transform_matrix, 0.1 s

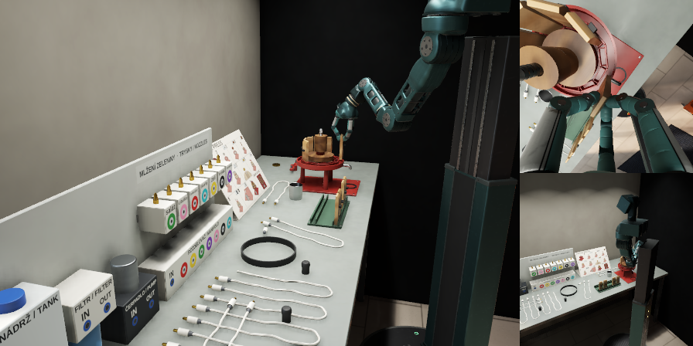R 175 -505 233, 7 -3 -100, -87 49 -7, 6, tips 0 -19 153, 7 4 148, -7 4 148. Base. Camera 926 1255 637, -20 -94 -29, -98 21 -1
matrix: -0.491 -0.869 0.066 0.175 -0.871 0.490 -0.034 -0.505 -0.003 -0.074 -0.997 0.233; gripper: 0.006; thumb: 0.000 -0.019 0.153; index: 0.007 0.004 0.148; middle: -0.007 0.004 0.148
base: 0.000 0.000 0.000

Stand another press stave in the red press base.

matrix: -0.496 -0.866 0.067 0.188 -0.868 0.495 -0.035 -0.516 -0.002 -0.076 -0.997 0.231; gripper: 0.000; thumb: 0.000 0.003 0.141; index: -0.010 -0.005 0.137; middle: 0.009 -0.005 0.137
